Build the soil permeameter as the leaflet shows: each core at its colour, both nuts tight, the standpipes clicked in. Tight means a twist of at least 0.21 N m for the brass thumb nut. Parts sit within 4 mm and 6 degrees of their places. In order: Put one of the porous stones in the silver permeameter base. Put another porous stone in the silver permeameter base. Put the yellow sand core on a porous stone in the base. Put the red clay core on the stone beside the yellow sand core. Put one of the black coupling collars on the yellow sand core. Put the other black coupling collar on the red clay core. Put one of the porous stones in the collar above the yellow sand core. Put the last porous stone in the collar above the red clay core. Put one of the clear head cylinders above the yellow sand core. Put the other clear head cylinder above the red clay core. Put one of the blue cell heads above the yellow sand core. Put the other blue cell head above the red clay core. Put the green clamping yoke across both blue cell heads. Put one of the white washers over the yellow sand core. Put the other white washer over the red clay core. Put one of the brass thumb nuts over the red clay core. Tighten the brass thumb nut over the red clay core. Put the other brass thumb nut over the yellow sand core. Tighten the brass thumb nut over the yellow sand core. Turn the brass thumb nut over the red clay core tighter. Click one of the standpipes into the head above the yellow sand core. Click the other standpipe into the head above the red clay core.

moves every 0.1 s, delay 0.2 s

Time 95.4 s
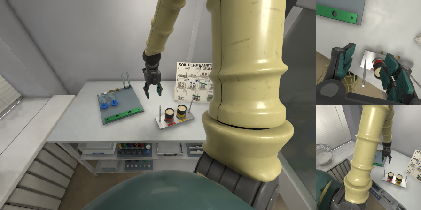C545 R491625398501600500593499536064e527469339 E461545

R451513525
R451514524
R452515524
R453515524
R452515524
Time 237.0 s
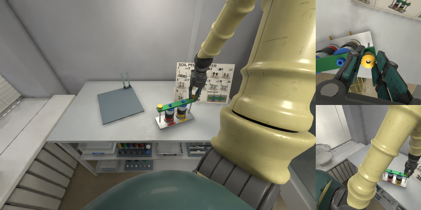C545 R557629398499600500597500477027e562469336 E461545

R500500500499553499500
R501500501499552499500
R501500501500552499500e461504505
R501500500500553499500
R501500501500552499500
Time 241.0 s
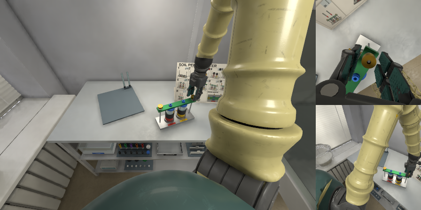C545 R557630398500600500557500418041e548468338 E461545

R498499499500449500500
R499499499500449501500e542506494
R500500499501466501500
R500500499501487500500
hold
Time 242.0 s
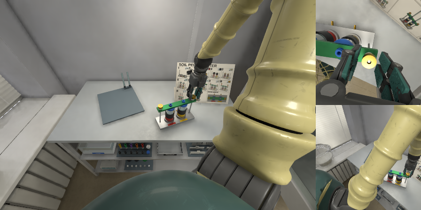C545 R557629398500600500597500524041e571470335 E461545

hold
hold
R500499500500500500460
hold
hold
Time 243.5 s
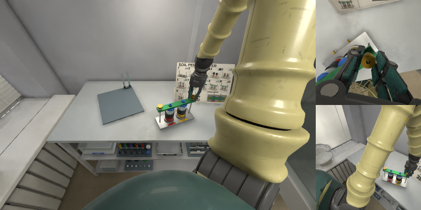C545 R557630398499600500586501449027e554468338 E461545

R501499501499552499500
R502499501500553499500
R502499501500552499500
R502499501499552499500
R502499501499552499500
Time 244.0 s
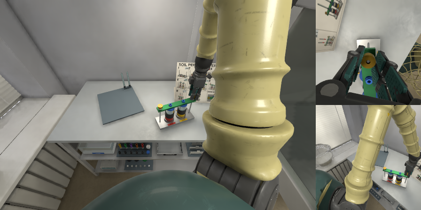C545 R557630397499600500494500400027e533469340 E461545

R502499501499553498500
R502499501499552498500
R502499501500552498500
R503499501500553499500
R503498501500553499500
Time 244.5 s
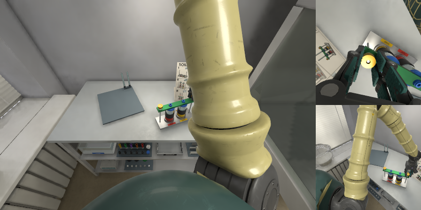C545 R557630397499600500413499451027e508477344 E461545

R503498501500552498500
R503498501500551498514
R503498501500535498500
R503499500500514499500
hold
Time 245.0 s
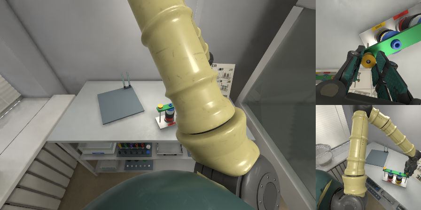C545 R557630397499600500411499546029e485490347 E461545

R500500499500498500500
R499499500500482499500
R499499500500461499500
R500500499500450500500
R501500499500448500500
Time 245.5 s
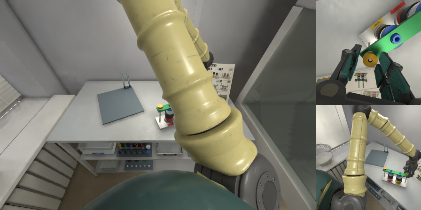C545 R557630397500600500412500547041e485491347 E461545

R501500500500448500500
R499499500500447500500
R499499500500447500500
R500499499500448500500
R500500500500449500500
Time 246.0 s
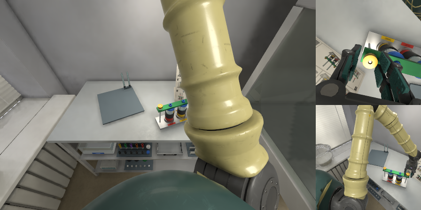C545 R557630397500600500412500453041e506478344 E461545

R499500500500448500500
R499500500500447500500
R499500500500448500500e545491495
R499499500500448500500
R499499500500448500500
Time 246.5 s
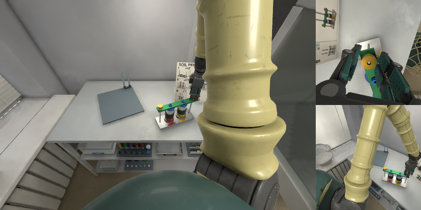C545 R558630398500600500492500400041e529470341 E461545

R498500499500448500500
R499500499500448500500
R499500499500448501500
R499500500500448501500
R499500500500448500500
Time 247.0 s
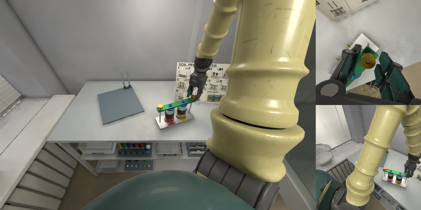C545 R557630398500600500579500439041e551468338 E461545

R499499499500450500500
R499499499501466500500
R500500499501487500500
hold
hold
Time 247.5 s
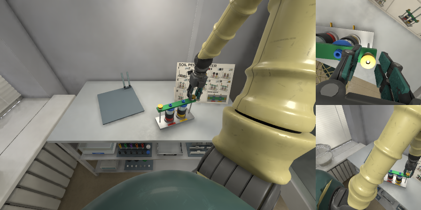C545 R557630398500600500597500522041e570470335 E461545

R499499500
hold
hold
R498499500
hold
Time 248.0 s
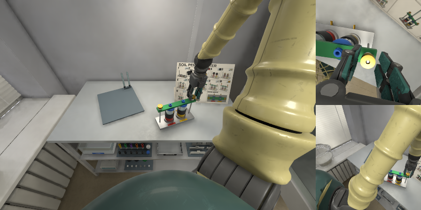C545 R557630398500600500597500524041e570470336 E461545

hold
hold
R500499499500500500460
hold
hold
hold
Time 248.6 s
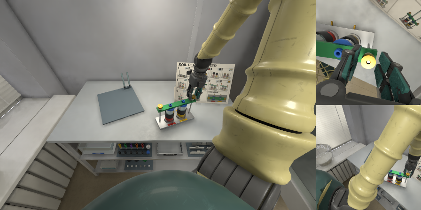C545 R557630398500600500597500524040e570470335 E461545

R499500500500508500500
R500500500500528500500e482497503
R500500500499545500500
R500500500499552500500
R500500500500552499500
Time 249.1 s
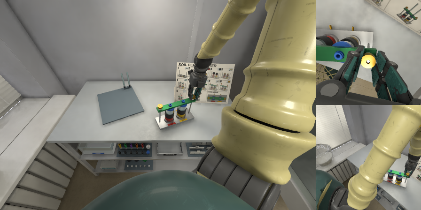C545 R557630398500600500600500505027e566469336 E461545

R500500500500552499500
R500499500499553499500
R501499500499552499500
R501499500500552499500e460504504
R501499500500552499500
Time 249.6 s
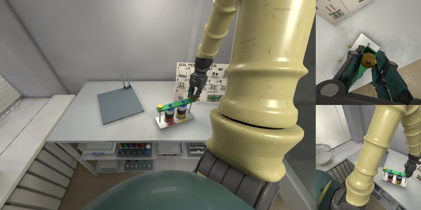C545 R557630398499600500559501419027e546468339 E461545

R501499501499552499500
R501499501499551499500
R501499501499552498500
R501499501500553498500e451515506
R501499501500552499500
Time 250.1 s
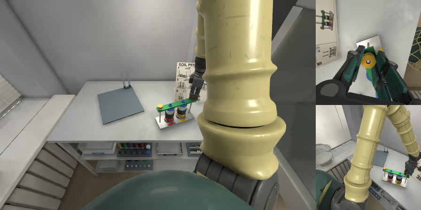C545 R557630397499600500465499406027e525471341 E461545

R502498501500552499500
R502498501500552499500
R502498501500552499500
R502498501500552499500
R502498501500552499500
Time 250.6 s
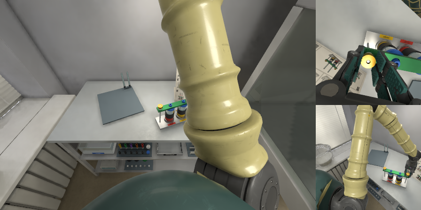C545 R557630397499600500402499479027e500481345 E461545

R502498501500544499515
R502498501500523498514
hold
hold
R500500499500492500500
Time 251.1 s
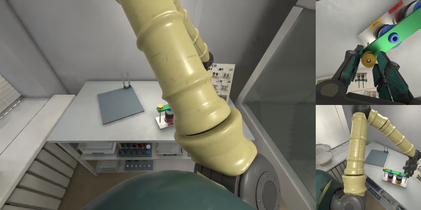C545 R557630397500600500417499556040e483493347 E461545

R500500499500472500500
R501500499500454500500
R501499499500448500500
R500499500500448500500
R499499500500448500500
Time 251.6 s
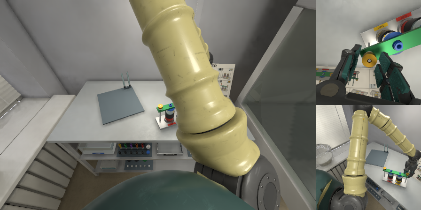C545 R557630397500600500402500521041e490487346 E461545

R499500500500448500500
R500500500500448500500
R500500500500447500500
R499499500500448500500
R499499500500448500500
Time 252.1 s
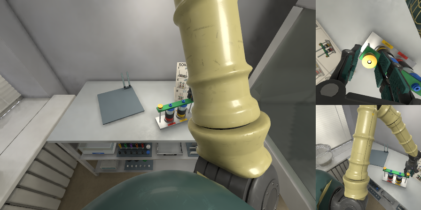C545 R557630398500600500430500429041e513475343 E461545

R499499500500448500500
R499500500500448500500
R499500500500448500500
R499500500500448500500
R499499499500448501500
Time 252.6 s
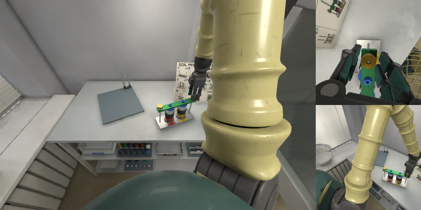C545 R557630398500600500521500402041e535469340 E461545

R499499499500449501500e543499494
R499500499501448500500
R499500499501448500500
R498500499500447500500
R499500500500456500500
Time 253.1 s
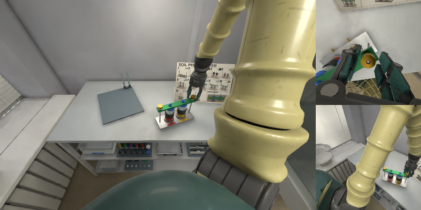C545 R557630398500600500593500464041e556468337 E461545

R500500500500477500500
hold
hold
hold
hold
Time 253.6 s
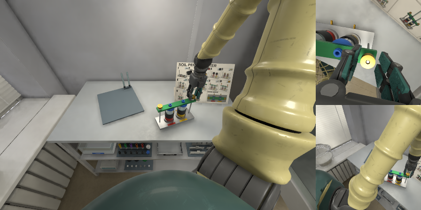C545 R557630398500600500597500525041e569470336 E461545

hold
hold
R500500499
hold
hold
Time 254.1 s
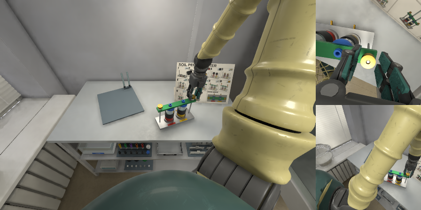C545 R557630398500600500597500524041e569470336 E461545

hold
R499499500500500500460
hold
hold
hold
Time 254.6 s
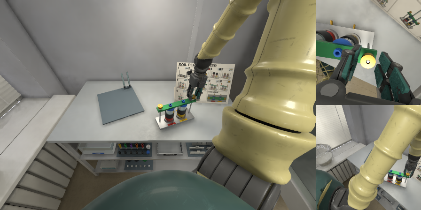C545 R557630398500600500597500524039e569470336 E461545

R499500500500501500500
R500500500500518500500
R500500500500539500500e473496503
R500500500500550500500
R500500500500553499500
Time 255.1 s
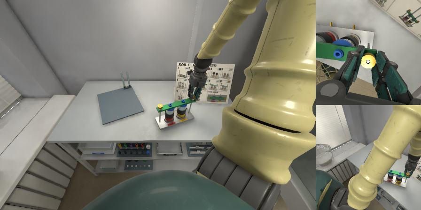C545 R557630398500600500599500514027e566470336 E461545

R501500500500554499500
R501499500499553499500
R501499500499552499500e461501506
R501499500500553499500
R501499500500553499500
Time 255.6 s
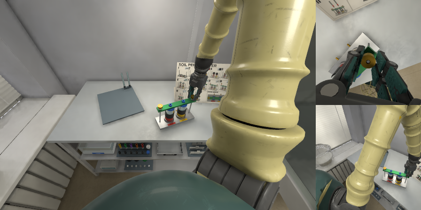C545 R557630398499600500567501426027e547468338 E461545

R501499501499553499500
R502499501499552499500
R502499501500553499500
R502499501500553498500
R502499501499552498500e450517506
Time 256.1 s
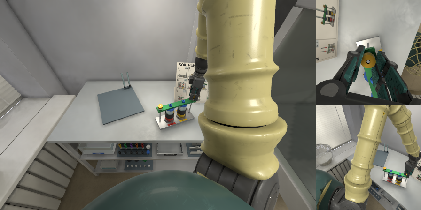C545 R557630397499600500475499403027e526471342 E461545

R502499501499552499500
R503499501500553499500
R503499501500553498500
R502499501500553498500
R502499501500553498500
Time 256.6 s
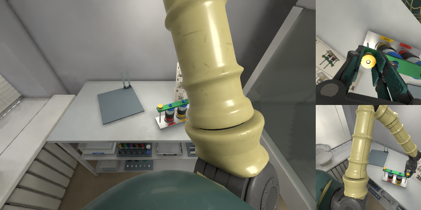C545 R557630397498600500405498469027e502480345 E461545

R503499501500551498515
R503499501500535498514
R502499500
R500500499500502499500
R500499499500499500500
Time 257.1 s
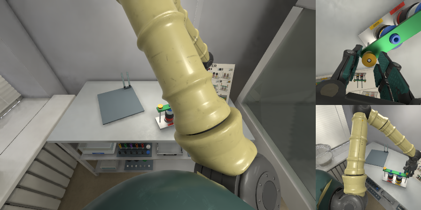C545 R557630397499600500416499554042e483493348 E461545

R500499499500482500500
R500500499500461500500
R501500499500450500500
R501500499500448500500
R500499500500448500500
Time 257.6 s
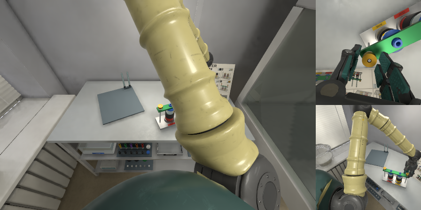C545 R557630397500600500405500530041e488489347 E461545

R499499500500448500500
R499499500500447500500
R500500500500448500500
R500500500501448500500
R499500500501448500500
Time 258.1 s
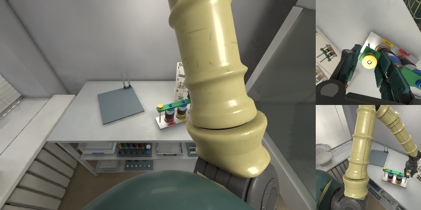C545 R557630397500600500423500436041e510476344 E461545

R499499500500448500500
R499499500500448500500
R499500500500448500500
R499500500500448500500
R499500500500448500500
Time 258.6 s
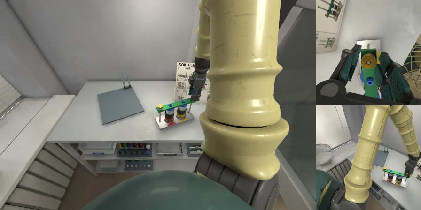C545 R557630398500600500511500401041e533470341 E461545

R499500499500448500500
R499500499500448500500
R499499499500447500500
R499499499500448500500e542503494
R499500499500450501500
